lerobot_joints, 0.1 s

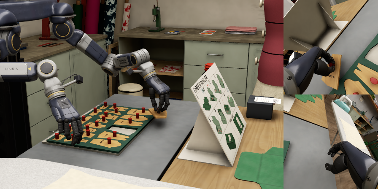R joints 81 78 -97 111 42 -71 67, 462 -379 112, 0 0 -100, 87 -50 0, 30, tips 15 24 124, 24 69 125, 6 69 125, -10 40 66, -22 39 60. L joints 28 52 -63 80 35 -69 18, 601 97 77, 0 0 -100, -94 33 0, 6, tips 15 -35 124, 23 -54 125, 6 -59 125, -10 -40 63, -22 -40 57. Torso joints 548. Base. Camera 1099 -1389 612, -35 89 -29, 93 36 -1
{"right_j1.pos": 81.3, "right_j2.pos": 77.7, "right_j3.pos": -97.2, "right_j4.pos": 110.7, "right_j5.pos": 42.3, "right_j6.pos": -70.8, "right_j7.pos": 66.8, "right_grip.pos": 32, "right_thumb_x.pos": 15.2, "right_thumb_y.pos": 23.7, "right_thumb_z.pos": 124.0, "right_index_x.pos": 23.7, "right_index_y.pos": 69.1, "right_index_z.pos": 125.4, "right_middle_x.pos": 6.2, "right_middle_y.pos": 68.8, "right_middle_z.pos": 125.3, "right_ring_x.pos": -10.0, "right_ring_y.pos": 40.1, "right_ring_z.pos": 65.6, "right_little_x.pos": -21.6, "right_little_y.pos": 39.3, "right_little_z.pos": 59.6, "left_j1.pos": 28.1, "left_j2.pos": 52.1, "left_j3.pos": -63.3, "left_j4.pos": 80.4, "left_j5.pos": 35.0, "left_j6.pos": -68.9, "left_j7.pos": 18.4, "left_grip.pos": 7, "left_thumb_x.pos": 15.2, "left_thumb_y.pos": -34.8, "left_thumb_z.pos": 124.4, "left_index_x.pos": 23.5, "left_index_y.pos": -53.6, "left_index_z.pos": 125.3, "left_middle_x.pos": 6.3, "left_middle_y.pos": -58.9, "left_middle_z.pos": 125.5, "left_ring_x.pos": -9.9, "left_ring_y.pos": -40.3, "left_ring_z.pos": 62.6, "left_little_x.pos": -21.6, "left_little_y.pos": -40.0, "left_little_z.pos": 56.6, "t1.pos": 548.3, "forward.pos": 0.0, "left.pos": 0.0, "turn_left.pos": 0.0}

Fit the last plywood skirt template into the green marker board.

{"right_j1.pos": 81.3, "right_j2.pos": 77.7, "right_j3.pos": -97.1, "right_j4.pos": 110.7, "right_j5.pos": 42.3, "right_j6.pos": -70.8, "right_j7.pos": 66.8, "right_grip.pos": 32, "right_thumb_x.pos": 15.3, "right_thumb_y.pos": 23.8, "right_thumb_z.pos": 124.1, "right_index_x.pos": 23.7, "right_index_y.pos": 69.0, "right_index_z.pos": 125.4, "right_middle_x.pos": 6.1, "right_middle_y.pos": 68.9, "right_middle_z.pos": 125.3, "right_ring_x.pos": -10.0, "right_ring_y.pos": 40.0, "right_ring_z.pos": 65.3, "right_little_x.pos": -21.4, "right_little_y.pos": 39.3, "right_little_z.pos": 59.7, "left_j1.pos": 29.3, "left_j2.pos": 53.3, "left_j3.pos": -63.9, "left_j4.pos": 79.0, "left_j5.pos": 51.1, "left_j6.pos": -66.8, "left_j7.pos": -5.7, "left_grip.pos": 0, "left_thumb_x.pos": 15.3, "left_thumb_y.pos": -38.1, "left_thumb_z.pos": 123.6, "left_index_x.pos": 23.9, "left_index_y.pos": -52.5, "left_index_z.pos": 124.4, "left_middle_x.pos": 6.2, "left_middle_y.pos": -56.8, "left_middle_z.pos": 124.7, "left_ring_x.pos": -10.0, "left_ring_y.pos": -40.3, "left_ring_z.pos": 62.5, "left_little_x.pos": -21.4, "left_little_y.pos": -40.1, "left_little_z.pos": 56.5, "t1.pos": 548.3, "forward.pos": 0.0, "left.pos": 0.0, "turn_left.pos": 0.0}
